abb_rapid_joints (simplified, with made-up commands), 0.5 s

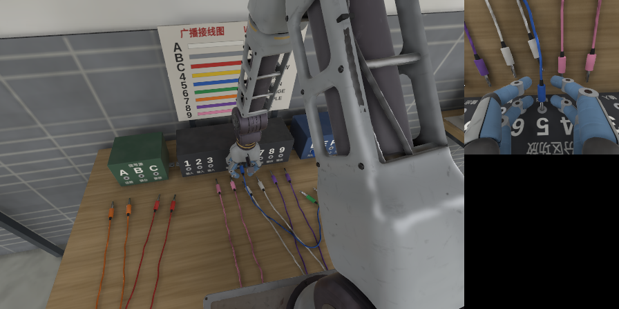R joints -7 39 124 -3 9 -81, 716 58 50, 13 1 -99, -1 100 1, 29, tips 19 -23 146, 18 23 148, -18 23 147, -18 -23 147. Torso joints 486. Base. Head -10 47. Camera 251 176 637, 68 -12 -73, -17 -99 0
MoveAbsJ [-7.2,39.3,124.1,-2.6,9.2,-80.8], v10, fine, tool0;
g_MoveTo 29.4;
Set_thumb [18.6,-22.8,146.1];
Set_index [18.4,22.6,148.0];
Set_middle [-18.4,22.8,146.8];
Set_ring [-18.4,-22.5,146.9];
Set_torso [485.8];
Set_base [0.0,0.0,0.0];
Set_head [-9.8,46.8];

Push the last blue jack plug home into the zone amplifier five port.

MoveAbsJ [-7.3,40.4,123.4,-2.8,11.2,-80.3], v20, fine, tool0;
g_MoveTo 22.2;
Set_thumb [18.6,-19.6,146.7];
Set_index [18.4,19.4,147.2];
Set_middle [-18.4,19.5,146.7];
Set_ring [-18.4,-19.4,146.8];
